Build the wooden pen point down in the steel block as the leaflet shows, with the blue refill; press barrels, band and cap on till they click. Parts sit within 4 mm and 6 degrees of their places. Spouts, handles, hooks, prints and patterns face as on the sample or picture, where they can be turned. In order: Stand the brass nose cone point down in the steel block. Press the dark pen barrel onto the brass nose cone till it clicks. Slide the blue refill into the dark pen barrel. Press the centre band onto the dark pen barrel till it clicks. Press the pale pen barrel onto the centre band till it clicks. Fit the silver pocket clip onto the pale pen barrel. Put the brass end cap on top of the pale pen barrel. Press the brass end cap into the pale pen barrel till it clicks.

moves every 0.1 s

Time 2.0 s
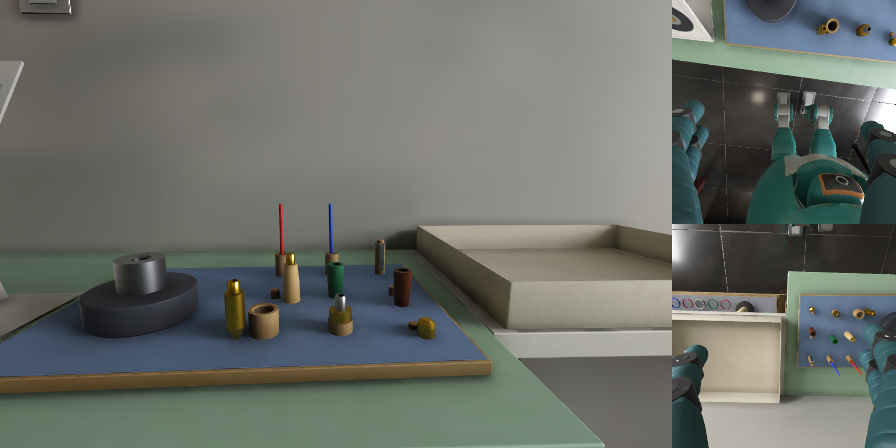C509 R543448306500600499401500489126t500425646i512574647m488574647e606417279 L466470288499600500599501511126t500575645i512426647m488426647e395425271 E494509

hold
E510499
E535497
E566494
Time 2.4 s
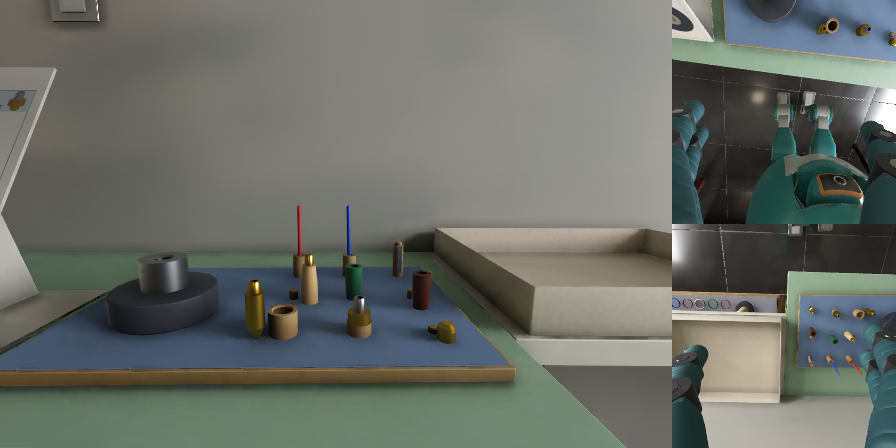C508 R549448303500600499400500497126t500425646i512574647m488574647e610417271 L471470291499600500600501503126t500575645i512426647m488426647e399425279 E498509

E589492
E593492
E575493
hold
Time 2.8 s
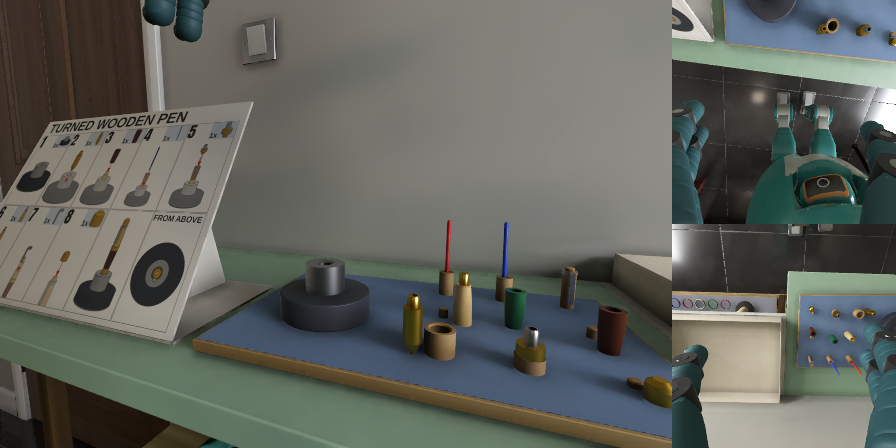C507 R574449281500600499405500533126t500425646i512574647m488574647e619418229 L496471298499600500594501467126t500575645i512426647m488426647e425426313 E519507

hold
hold
hold
hold
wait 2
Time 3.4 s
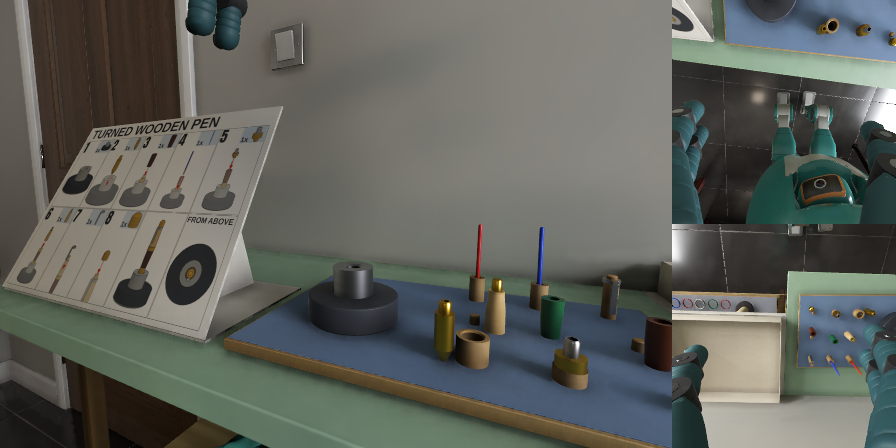C506 R576449278500600499407500537126t500425646i512574647m488574647e619418224 L499471298499600500593501463126t500575645i512426647m488426647e428426316 E522507

R493506505500502500500t500506500i500494500m500494500 L489500504
R486513509500504500500t500512500i500488500m500488500e498504515 L477499509
R482516512500505500500 L464499514
R481517513500505500500t500510499i500490499m500490499 L456498517
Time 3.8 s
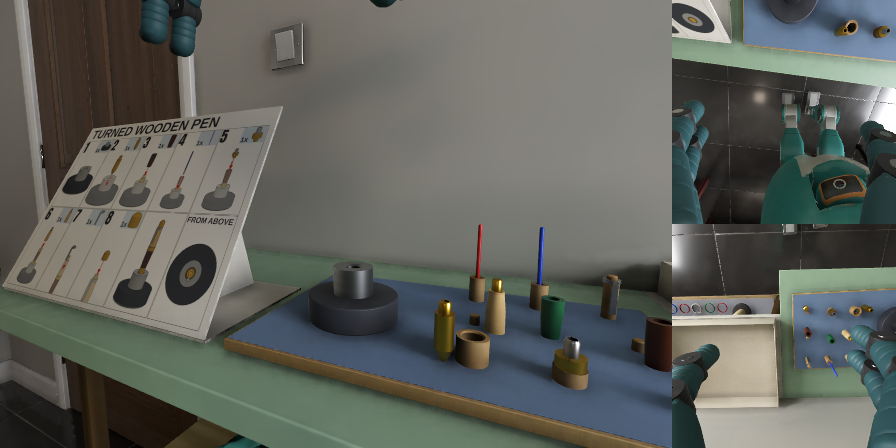C506 R570454282500600499409500542109t500436646i512562647m488562647e618419229 L487471303499600500593500463126t500575645i512426647m488426647e418429314 E522507

R481518513501505501500t500507500i500489500m500489500 L451498518
R481518513501505501500t500506500i500489500m500489500 L451498519
R481518513500506500500t500505500i500488500m500488500 L451498519
R482518513500506500500t500506500i500489500m500489500 L451498519
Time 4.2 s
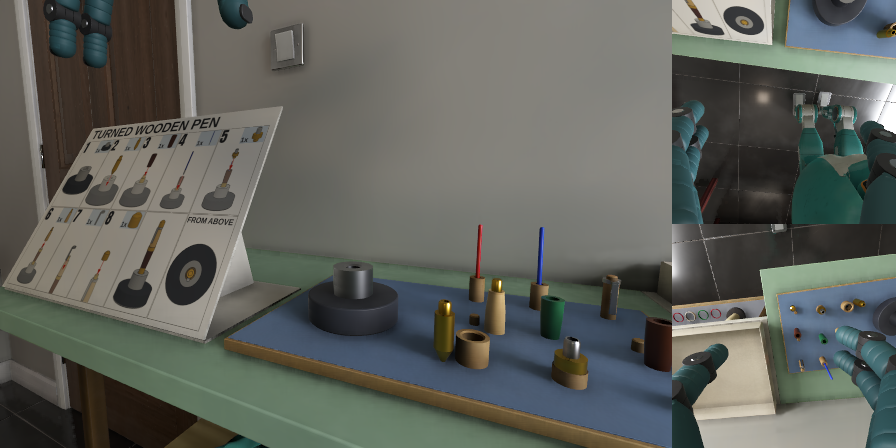C506 R562462287500600499413500549091t500443646i512551647m488551647e614419236 L468470310500600500593500463126t500575645i512426647m488426647e398436305 E522507

R482518513501505501500t500507500i500489500m500489500 L451498519
R482519512501505501500t500508500i500488500m500488500 L451498519
R482519512501505500500t500509500i500488500m500488500e489498514 L452498519
R482519513500505500500t500509500i500488500m500488500 L454498518
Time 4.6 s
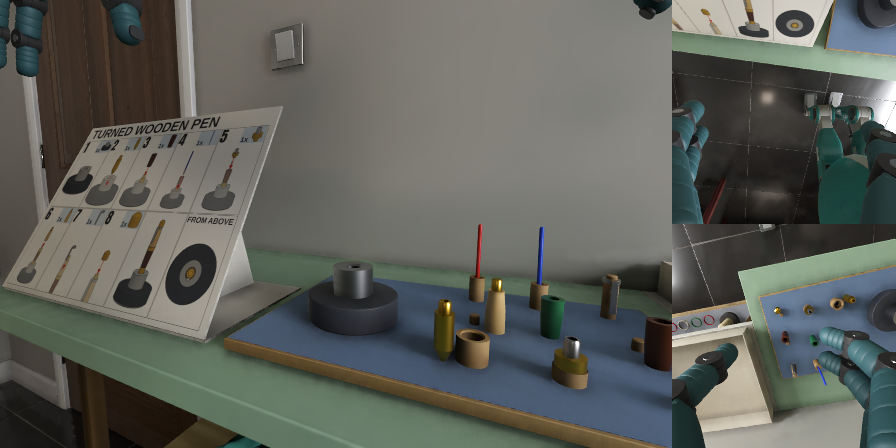C506 R553471293499600500417499556066t500453646i512536647m488536647e610419243 L444469319500600499593500463126t500575645i512426647m488426647e384442292 E522507

R482519512500505501500t500509500i500488500m500488500 L463499514
R483519512501506501500t500509500i500490500m500490500 L475499510
R483519512501506500500t500511500i500494500m500494500 L487499505
R483519512501505500500t500512500i500496500m500496500
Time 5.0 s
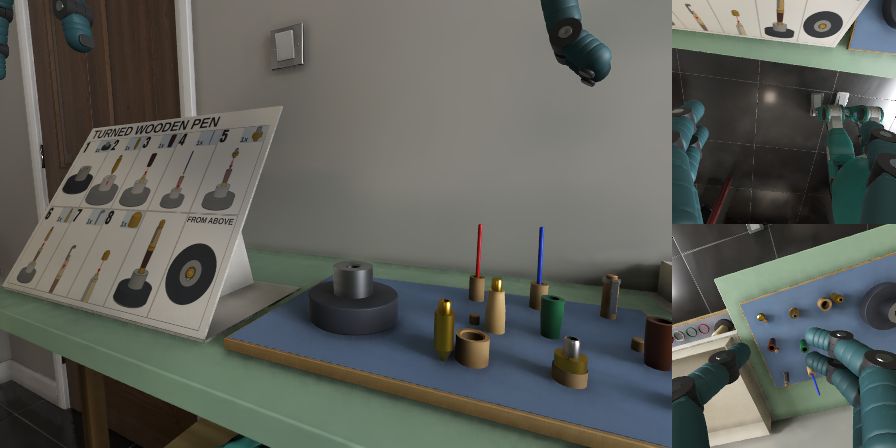C506 R546479298499600501423499563044t500464646i512525647m488525647e605420250 L435468323500600499593500463126t500575645i512426647m488426647e380444286 E522507

R483520512500505501500t500512500
R483520512500505501500t500504499i500495499m500495499e487502515
R483520512501505500500t500512496i500489497m500489497
R484520511501505500500t500503500i500501500m500501500
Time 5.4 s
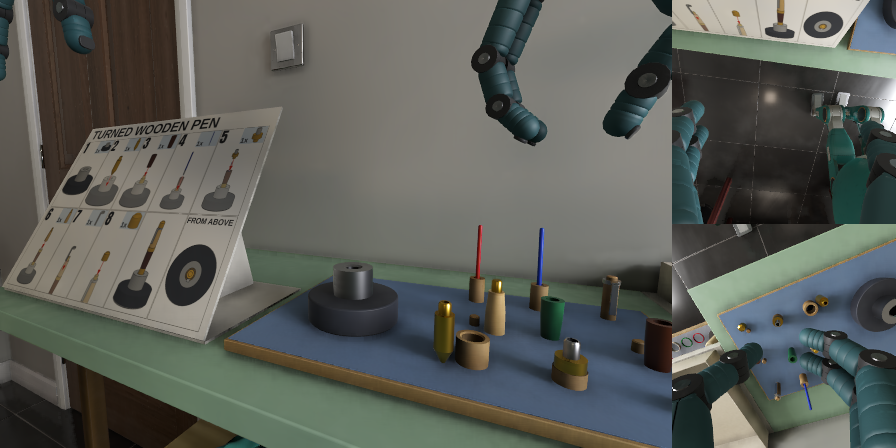C506 R538489303499600501428498569026t500476644i512519645m488519645e599422258 L435469323499600500593501463126t500575645i512426647m488426647e380443286 E522507

R484522511501506501500i500503501m500503501
R484522511501506501500
R485522510500505500500
R485522510500505500500i500501500m500501500
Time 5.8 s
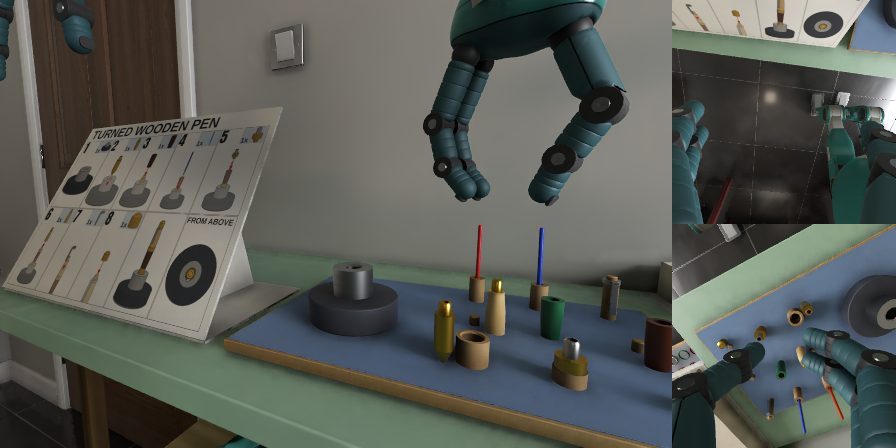C506 R532497307498600502433498575031t500475646i512523647m488523647e593426265 L435469323499600500593501463126t500575645i512426647m488426647e380443286 E522507

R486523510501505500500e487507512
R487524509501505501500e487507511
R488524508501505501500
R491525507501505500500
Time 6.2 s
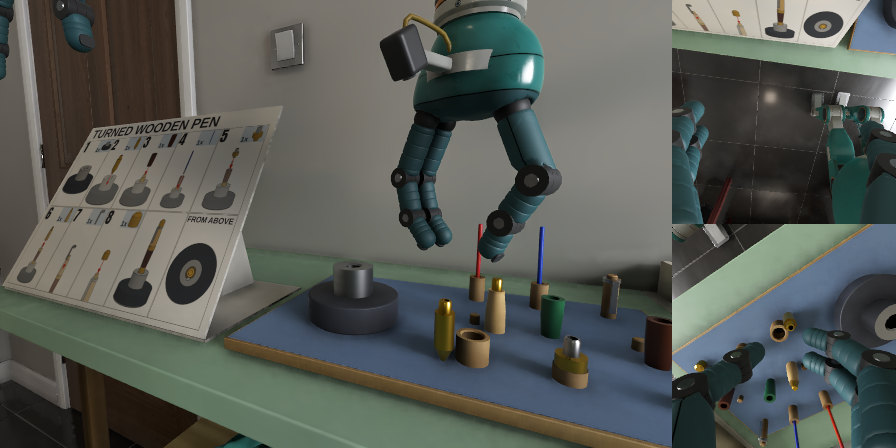C506 R525509312498600503440497580032t500475646i512524647m488524647e587429270 L435468323499600500593501463126t500575645i512426647m488426647e380443286 E522507

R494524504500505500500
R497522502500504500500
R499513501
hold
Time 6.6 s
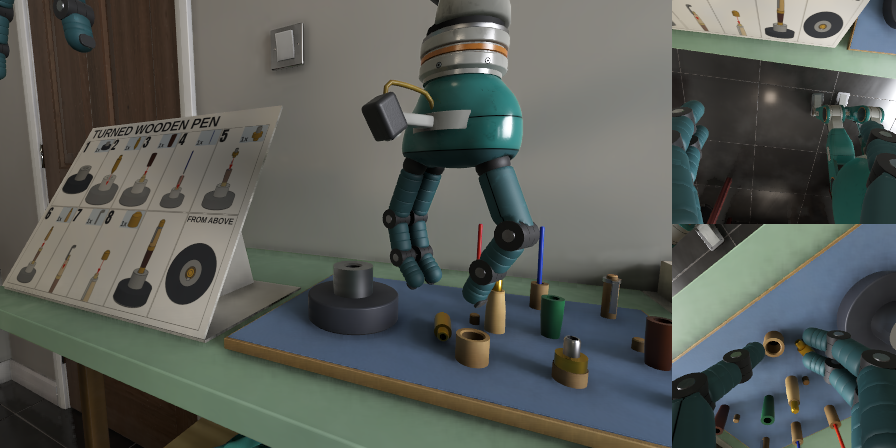C506 R524516313499600503444497583032t500475646i512524647m488524647e585434274 L435468323499600500593500463126t500575645i512426647m488426647e380443286 E522507

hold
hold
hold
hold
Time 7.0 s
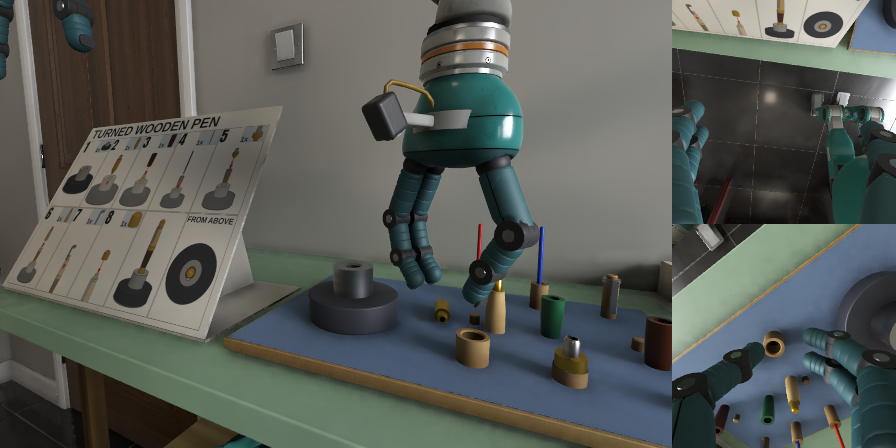C506 R524516313498600503444497583032t500475646i512524647m488524647e585434274 L435468323499600500593500463126t500575645i512426647m488426647e380443286 E522507

hold
R501500504500496500500
R503499510500492500500
R505499515500488500500
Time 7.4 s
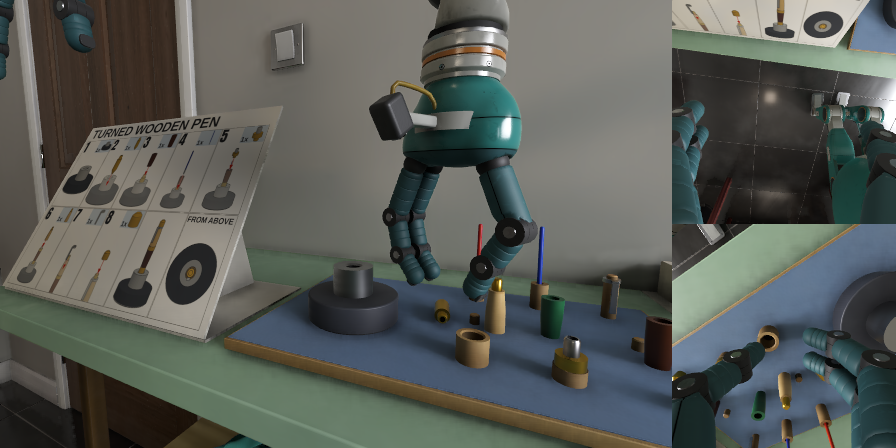C506 R525516316498600503437497578032t500475646i512524647m488524647e585435274 L435468323499600500593500463126t500575645i512426647m488426647e380443286 E522507

R506500518499485499500e497506504
R506501519499484499500
R506500521500483499500
R507501521500482499500
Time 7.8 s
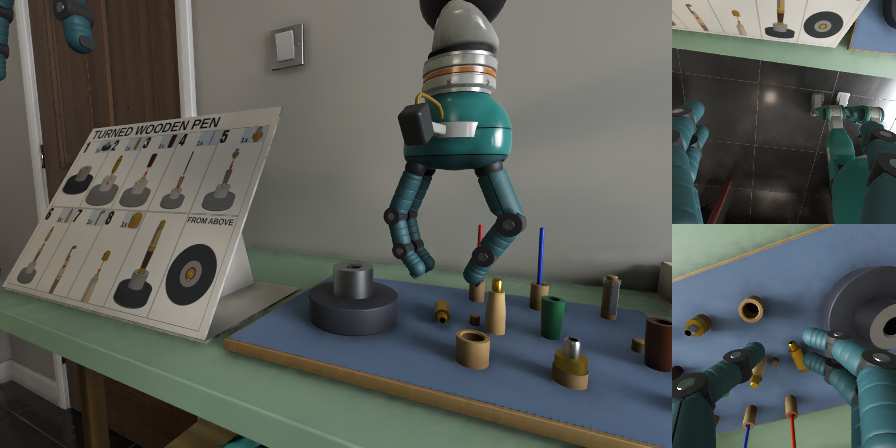C506 R528516324499600501420498560032t500475646i512524647m488524647e584439276 L435468323499600500593500463126t500575645i512426647m488426647e380443286 E522507

R507501521500483499500
R506503520500483499500
R506505519499483499500
R506507518499483499500
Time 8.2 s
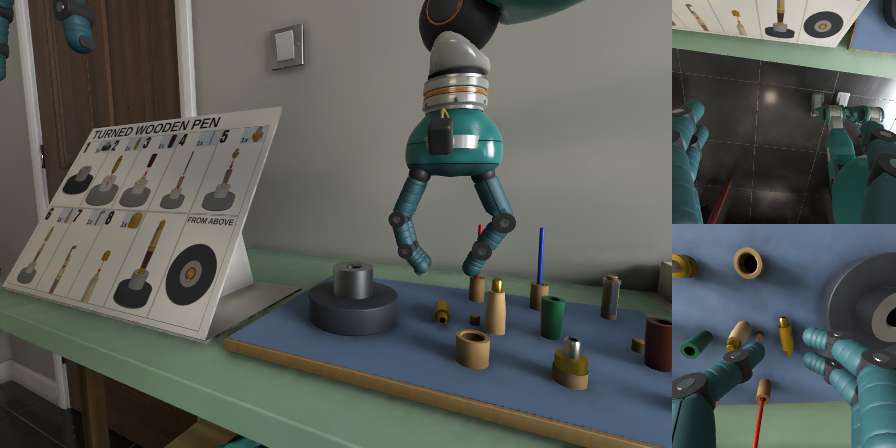C506 R531518333499600500407499537032t500475646i512524647m488524647e581444279 L435468323499600500593501463126t500575645i512426647m488426647e380443286 E522507

R505510516500484499500
R503512510501488499500e494507504
R501512504500493500500
R500506501500497500500
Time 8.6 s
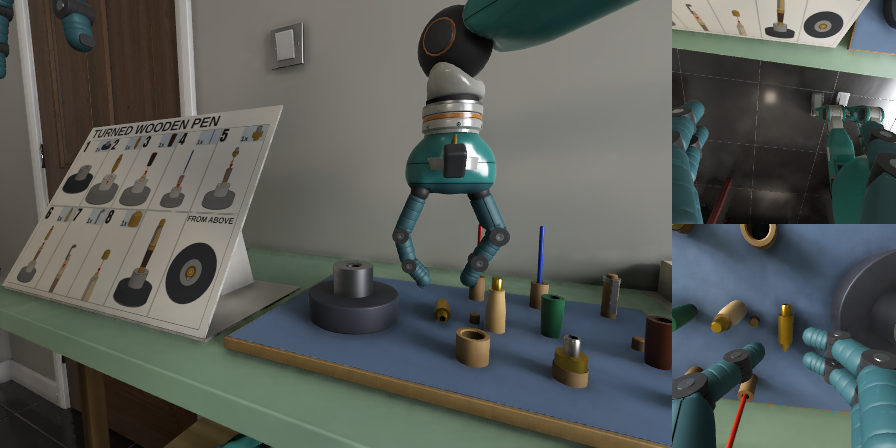C506 R532522337500600500402500522032t500475646i512524647m488524647e579448281 L435468323499600500593500463126t500575645i512426647m488426647e380443286 E522507

R500502500
hold
hold
R499509501t500502500i500498500m500498500
R499517501t500506498i500496499m500496499
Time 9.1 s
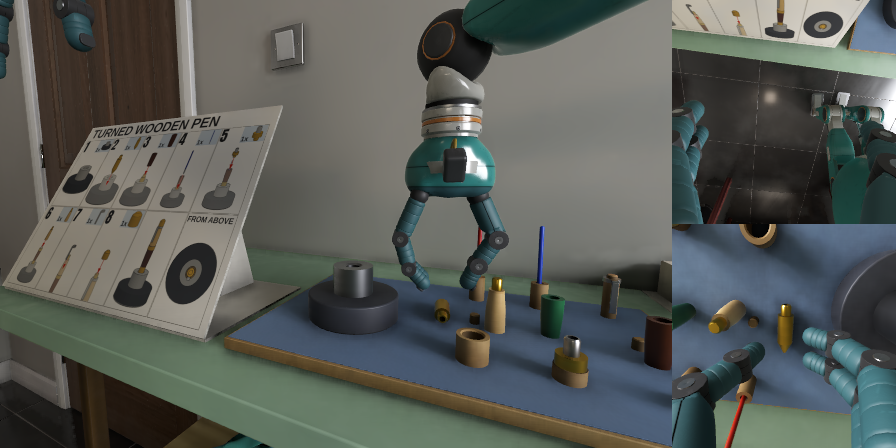C506 R532524337500600500402500521031t500475646i512524647m488524647e579450282 L435468323499600500593500463126t500575645i512426647m488426647e380443286 E522507

R499519501t500502500i500499500m500499500
R500516501t500505499i500496499m500496499
R500510500t500501500i500499500m500499500
Rt500504499i500496499m500496499
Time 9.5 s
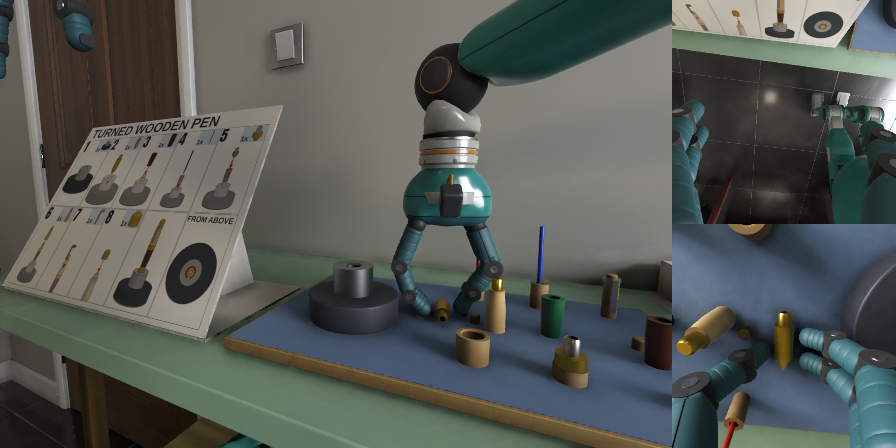C506 R531530337500600500402500521024t500479645i512521646m488521646e578454282 L435468323499600500593500463126t500575645i512426647m488426647e380443286 E522507

Rt500498501i500500501m500500501
Rt500502501i500497501m500497501
Rt500503501i500497501m500496501
Rt500504500i500496500m500495500
Rt500505500i500494500m500494500
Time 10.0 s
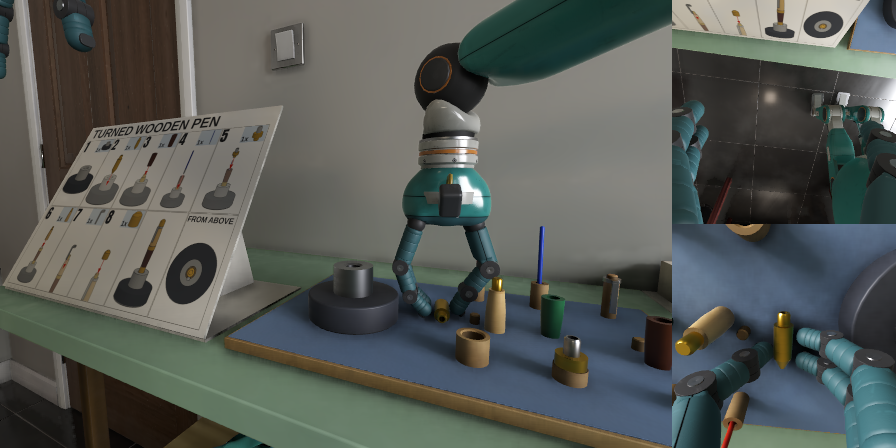C506 R531530337500600500402500521018t500483646i512519647m488516647e578454283 L435468323499600500593500463126t500575645i512426647m488426647e380443286 E522507

Rt500505500m500494500 L500500501
Rt500505500i500494500m500495500
Rt500500499i500493499m500499499
Rt500499499i500495499
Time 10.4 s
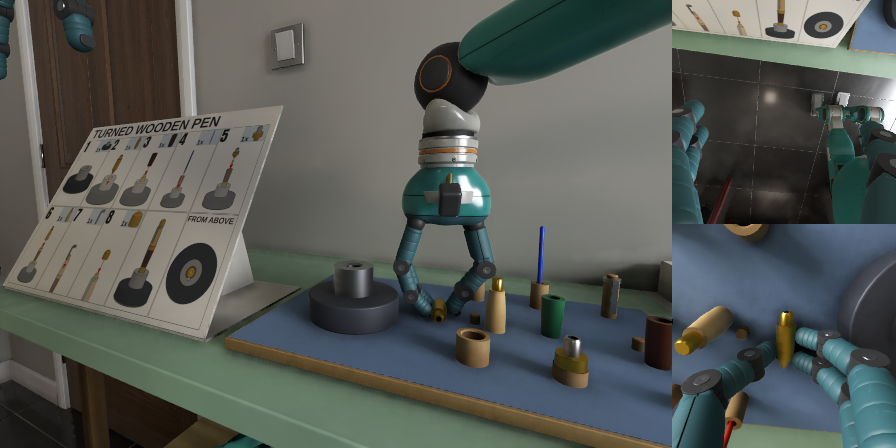C506 R531530337499600500402499521013t500485646i512517648m488514648e578453283 L435468323499600500593500463126t500575645i512426647m488426647e380443286 E522507

Rt500505498i500495498m500495498
Rt500509497i500494497m500493498
R502502501t500512496i500493497m500491497
R504501507i500492497
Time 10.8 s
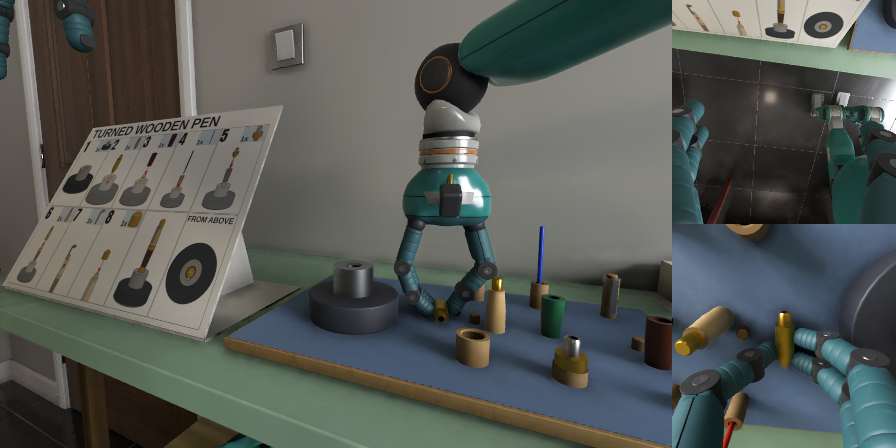C506 R531530337500600500402500521011t500486645i512515647m488513647e578454283 L435468323499600500593500463126t500575645i512426647m488426647e380443286 E522507

R505500514i500493498m500491497
R505500517t500509497
R505501516t500507498i500495499m500493498
R503501510t500502499i500498499m500498499
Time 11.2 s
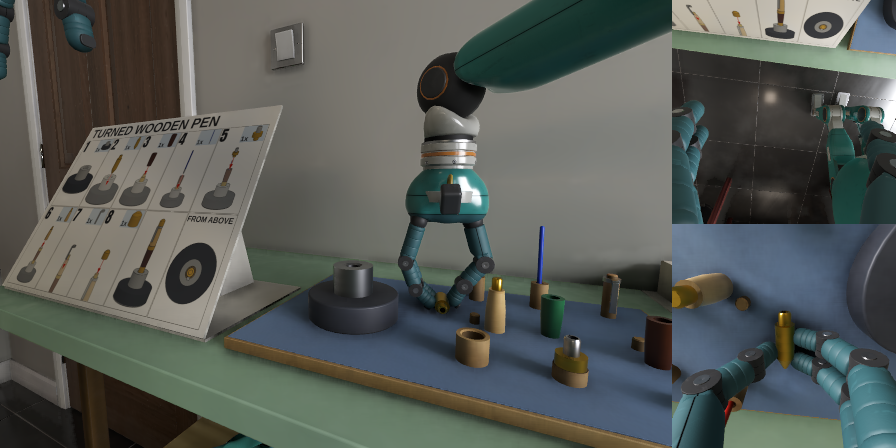C506 R534530344500600500402500521010t500487645i512515647m488513647e575457284 L435468323499600500593501463126t500575645i512426647m488426647e380443286 E522507

Rt500499500i500501500m500501500
Rt500498500i500503500m500502500
Rt500497500i500504500m500504500
Rt500496500i500505500m500505500
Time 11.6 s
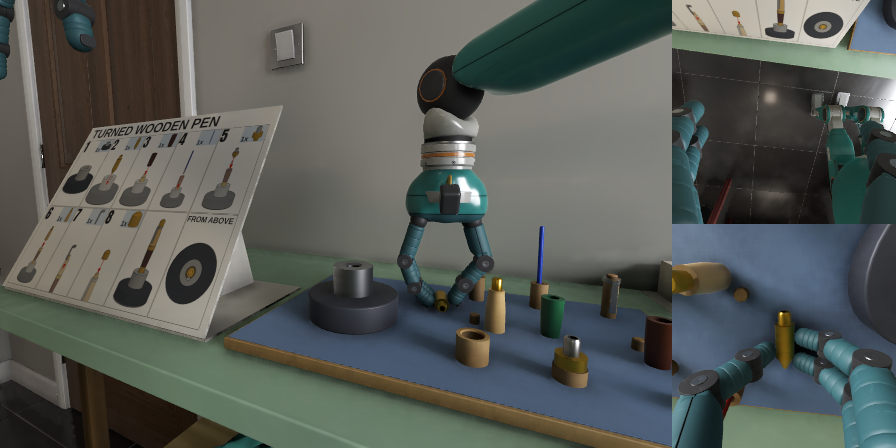C506 R534530345500600500402500521015t500484645i512517646m488515647e574457284 L435468323499600500593500463126t500575645i512426647m488426647e380443286 E522507

Rt500490500i500509500m500510500
Rt500489500i500510500m500511500
Rt500489500i500510500m500510500
Rm500507500
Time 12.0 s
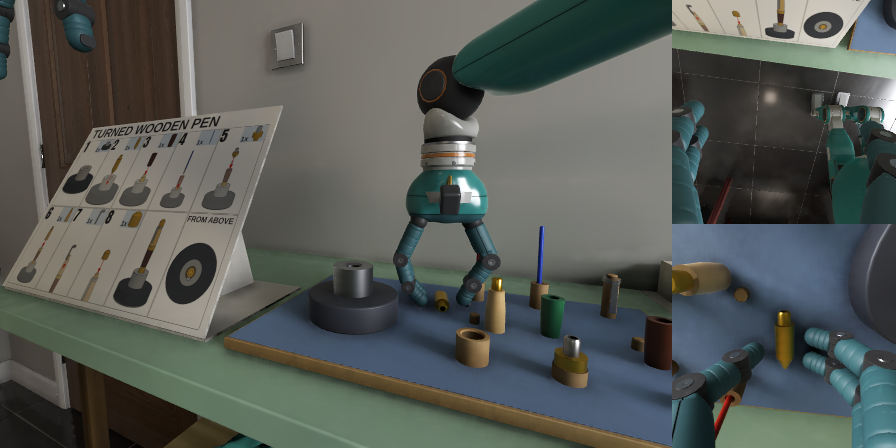C506 R534530345500600500402500521033t500475645i512525646m488524646e574457284 L435468323499600500593500463126t500575645i512426647m488426647e380443286 E522507

R500500499t500498500i500501500m500502500
R499500495503500499500t500504500i500498500m500497500e506491497
R497499491506501498500t500509498i500494499m500493499e510485495
R496499489507502498500t500511498i500492499m500492499
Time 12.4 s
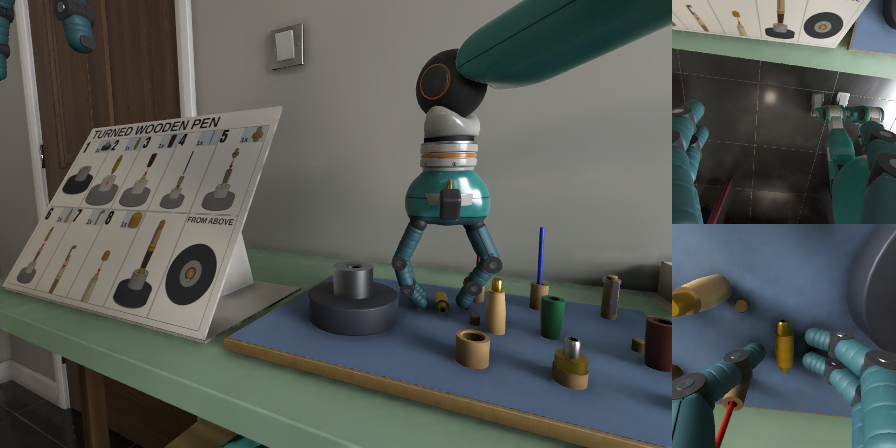C506 R533531343501600504402500522032t500476645i512525646m488524646e577454283 L435468323499600500593500463126t500575645i512426647m488426647e380443286 E522507

R497499489506502499500t500508498
R499500493t500497501i500500501m500502501 L500500500
R500500498501500500500t500494502
hold
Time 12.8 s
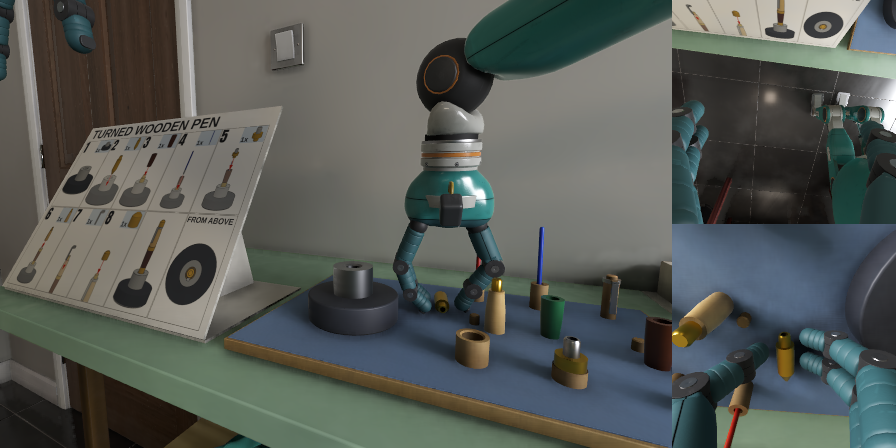C506 R532530340502599510403500524027t500478645i512521646m488522647e580451282 L435468323499600500593500463126t500575645i512426647m488426647e380443286 E522507

hold
R499500500500501500500t500499500m500499500
R498501499t500504499i500498500m500497499
Rt500507498i500496499m500494498
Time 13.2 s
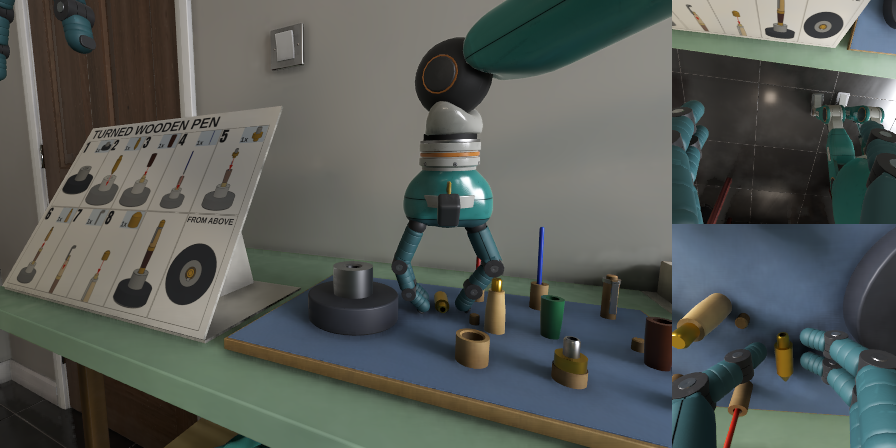C506 R532530340503599510403500525026t500478645i512521646m488521646e579451282 L435468323499600500593500463126t500575645i512426647m488426647e380443286 E522507

Rt500509497i500494498m500494498
Rt500507498m500494499
Rt500505499i500496499
Ri500497500m500497500
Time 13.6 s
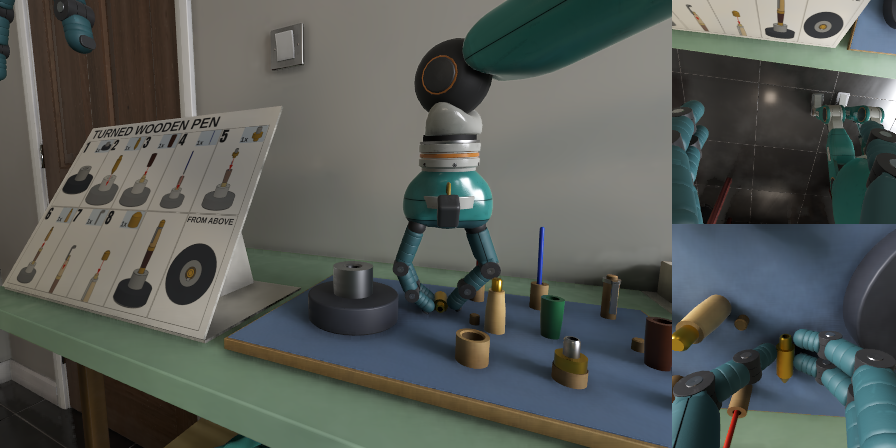C506 R532531340503599510403500525012t500486643i512516644m488515645e579451282 L435468323499600500593500463126t500575645i512426647m488426647e380443286 E522507

Rt500499503i500500503m500499502
Rt500494502i500500502m500503501
Rt500495502i500498501
Ri500496501
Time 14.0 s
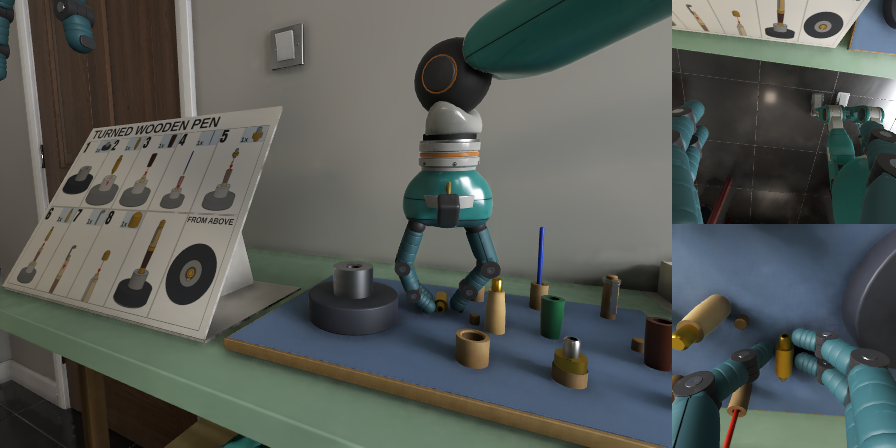C506 R532530340502599510403500524017t500482645i512515646m488516646e579451282 L435468323499600500593500463126t500575645i512426647m488426647e380443286 E522507

hold
Rt500499500i500496500
Ri500494500
Rm500501500
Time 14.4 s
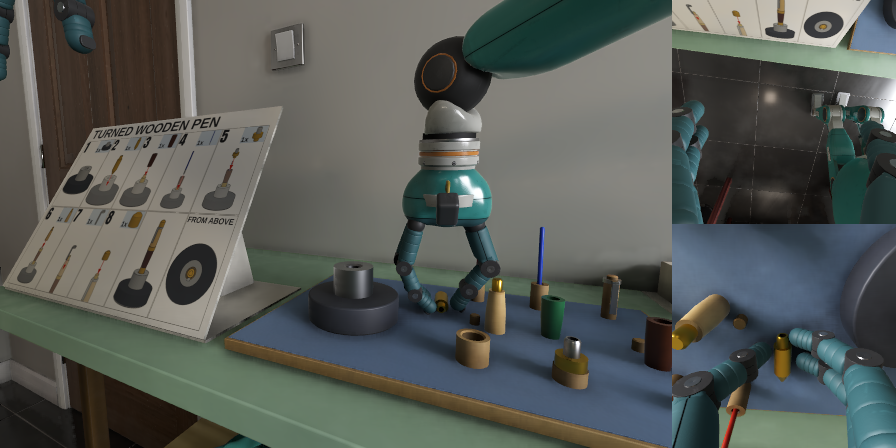C506 R532530340502599510403500525017t500481645i512512647m488518646e579451282 L435468323499600500593500463126t500575645i512426647m488426647e380443286 E522507

Ri500494499
Ri500493499
Rt500502500i500497499m500499500
Rt500505498i500496498m500497499
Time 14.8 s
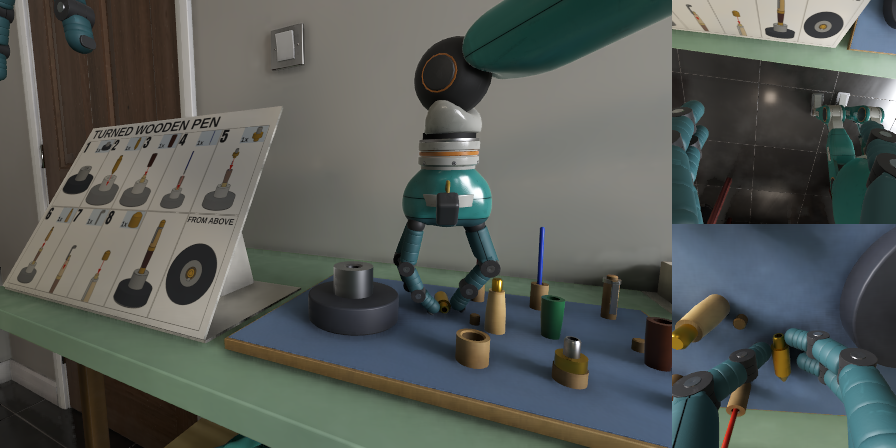C506 R532530340502599510403500525015t500481645i512509647m488518646e579451282 L435468323499600500593500463126t500575645i512426647m488426647e380443286 E522507

Rt500508498i500493497m500494499
Rt500508497m500494498
Rt500506498
Rt500506498i500492497m500496499
